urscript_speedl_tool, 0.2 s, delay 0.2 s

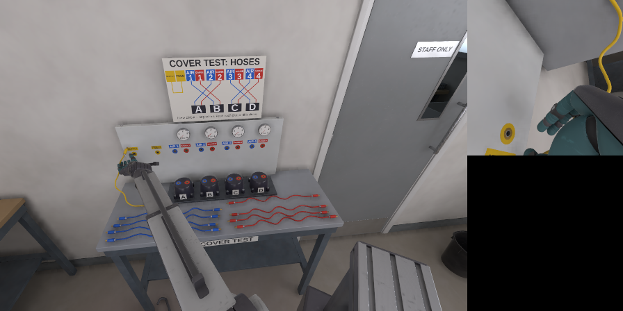R -531 621 848, -53 -21 83, -42 91 -4, 30, tips 21 26 122, 21 68 123, 4 74 123, -12 74 119, -28 76 107. Base. Head -64 35. Camera 1696, 0 58 82, 100 0 0

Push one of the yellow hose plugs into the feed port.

speedl(in_tool([-0.004, 0.002, 0.003, 0.00, 0.00, 0.00]), a=5)
rq_move(174)
set_thumb([0.000, 0.000, 0.000])
set_index([0.000, 0.000, 0.000])
set_middle([0.000, 0.000, 0.000])
set_ring([0.000, 0.000, 0.000])
set_little([0.000, 0.000, 0.000])
set_base([0.000, 0.000, 0.00])
set_head([0.00, 0.00])
